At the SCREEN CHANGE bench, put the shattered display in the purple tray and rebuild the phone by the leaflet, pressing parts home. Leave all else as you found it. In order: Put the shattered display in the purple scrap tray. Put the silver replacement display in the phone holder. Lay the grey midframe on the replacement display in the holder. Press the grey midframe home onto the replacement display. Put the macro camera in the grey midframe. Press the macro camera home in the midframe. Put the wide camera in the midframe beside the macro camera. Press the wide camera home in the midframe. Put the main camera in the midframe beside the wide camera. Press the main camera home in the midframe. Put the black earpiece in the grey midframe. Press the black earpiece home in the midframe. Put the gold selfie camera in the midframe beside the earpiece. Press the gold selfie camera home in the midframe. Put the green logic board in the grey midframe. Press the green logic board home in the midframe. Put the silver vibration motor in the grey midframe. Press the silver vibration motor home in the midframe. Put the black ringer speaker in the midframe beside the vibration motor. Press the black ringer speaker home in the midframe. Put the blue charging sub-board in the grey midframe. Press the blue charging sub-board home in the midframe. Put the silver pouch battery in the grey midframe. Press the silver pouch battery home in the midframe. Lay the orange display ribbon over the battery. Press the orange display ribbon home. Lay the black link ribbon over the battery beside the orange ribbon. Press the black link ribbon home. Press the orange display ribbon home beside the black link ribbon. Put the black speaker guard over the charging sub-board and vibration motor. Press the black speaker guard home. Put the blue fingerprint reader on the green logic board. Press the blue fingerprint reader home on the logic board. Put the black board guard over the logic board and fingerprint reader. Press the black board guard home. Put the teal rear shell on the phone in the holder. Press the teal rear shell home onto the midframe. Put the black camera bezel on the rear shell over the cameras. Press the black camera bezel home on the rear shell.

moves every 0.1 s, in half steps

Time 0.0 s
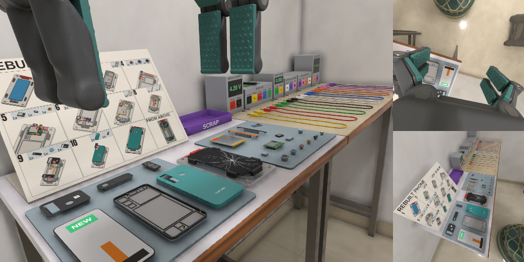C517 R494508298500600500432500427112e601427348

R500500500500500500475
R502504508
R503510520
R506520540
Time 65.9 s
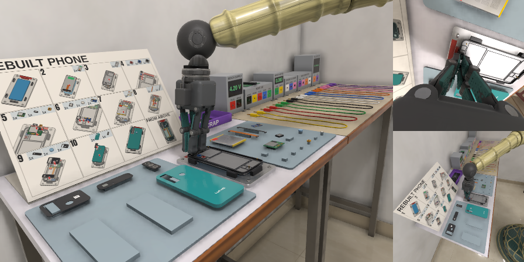C517 R494557406491599491571500430006e618475411

hold
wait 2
R500500500500500500506
hold
hold
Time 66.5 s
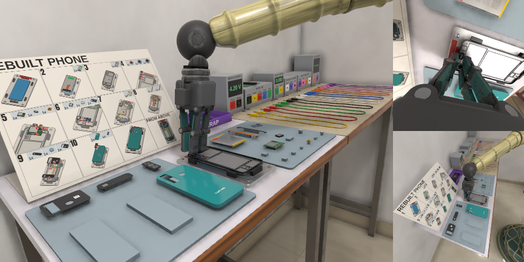C517 R494557407491599491571500430013e617475411

hold
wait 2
R500490500500504500500
R500484502500512500500
R500486504500532500500e506486494
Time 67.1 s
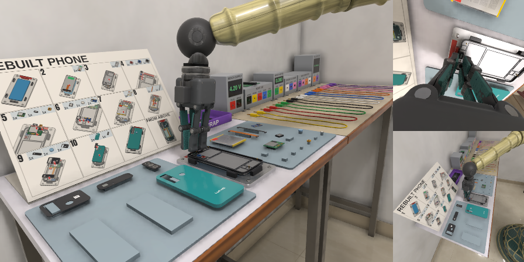C517 R494556407490599491568500427013e618474410

R498494506500552502500e506480490
R498500508500562502500
R500498508498564502500
R498496508500562502500
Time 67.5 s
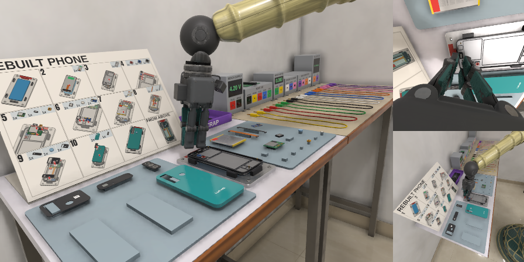C517 R494555408486599495536501407013e619468407

R500498510500562502500e495468476
R500498508500562502500e493470476
R500498508500564502500e489466470
R500498508500564500500e483462465
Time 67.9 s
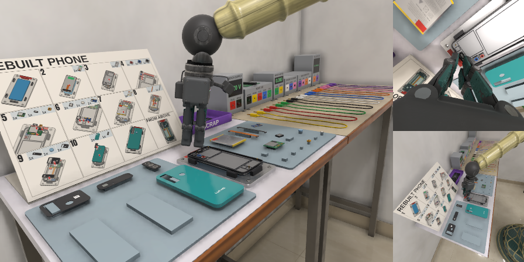C517 R494555411484599503483500402013e617460401

R500498508502562500500e480462461
R498498510502560502500
R500498508500556502500
R500498506500544500500
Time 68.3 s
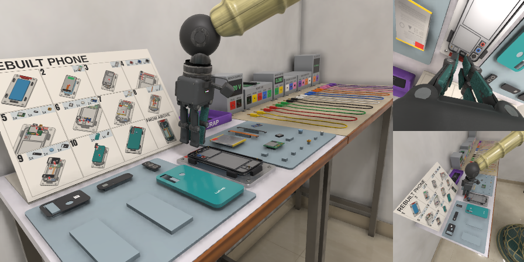C517 R494554413486599510441500419013e612453392

R500500504502530500500
R500500502502514500500
hold
hold
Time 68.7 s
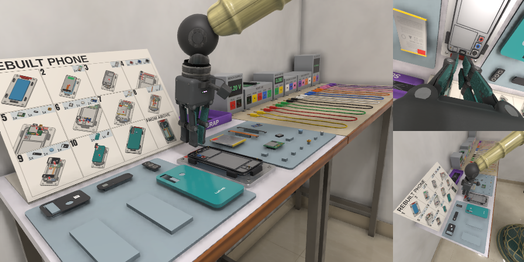C517 R494554414488598513430501429013e610450389

hold
R498500498500500500487
hold
hold
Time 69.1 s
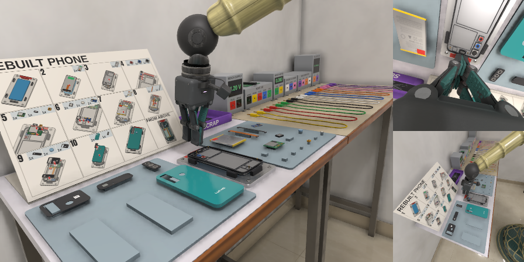C517 R494554414488598513430501429000e610450389

hold
R500500500
R500508500e502506508
R500518500
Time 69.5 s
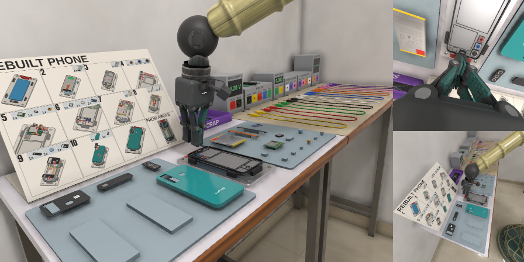C517 R494555414488598513430501429000e610450389

R500520500
R500516498502500502500
R500510498
R500508500500500500500
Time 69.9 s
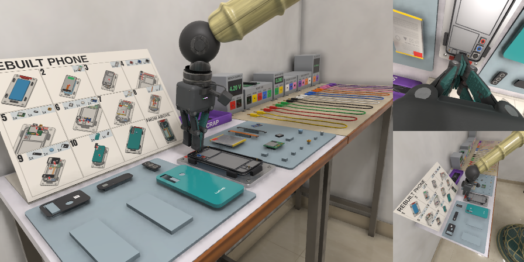C517 R494558413487598514430500429000e610451390

hold
hold
R500496500500500500500
R504484500500502498500
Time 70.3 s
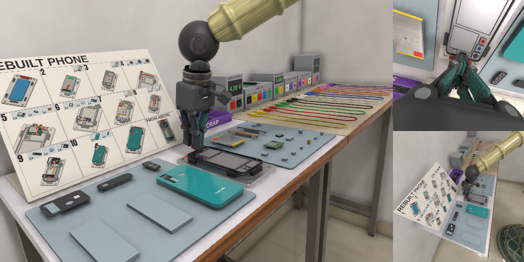C517 R494557414488598513430500429000e610451390

R524474501498508498500
R548474504498518498500
R568482507498538498500e543470484
R578494505494554498514
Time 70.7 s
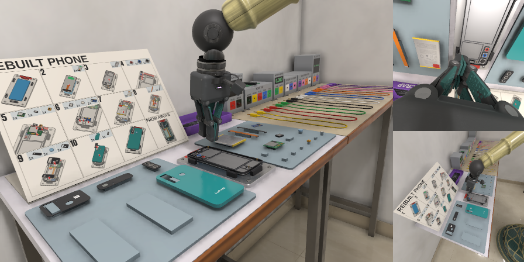C517 R503553415491599513419501441000e616446387

R588500508492560498500
R600500510494562496500
R602498508494560496500e551468472
R602500506492560498500e557472476
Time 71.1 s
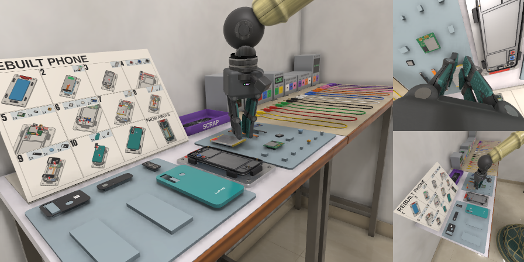C517 R527553417499599510401500488014e628438381

R602502508492560500500e557474474
R602500510494562500500e557474472
R602500508494562500500e555476472
R600500508492560500500e555476470
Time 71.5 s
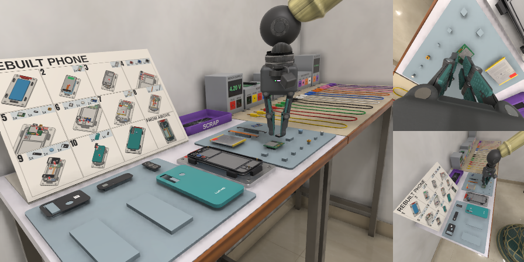C517 R550553419501600505406499535014e641433376

R592500508492560500500e547480470
R580502507494558502500e539482472
R564506505496546502500e531486477
R548508502498528500500e521492485
